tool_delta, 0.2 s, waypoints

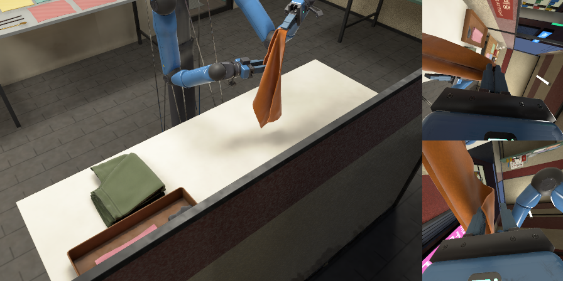R 230 865 1384, 93 9 36, -36 0 93, 35. L 294 671 1351, -55 34 -76, -20 -94 -28, 6. Base. Camera 1246, 0 69 72, 100 0 0

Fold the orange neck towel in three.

R500499500500500500489 L500500500500500500501 B500500500
